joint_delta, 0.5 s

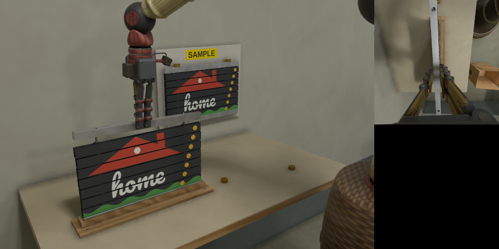R joints -15 23 19 77 -1 57 -55, 683 177 283, 6 1 -100, -94 33 -6, 15. Torso joints 209. Base. Camera 20 820 538, 59 -76 -29, -80 -61 -2

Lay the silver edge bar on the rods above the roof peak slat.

R502534492472504534496517
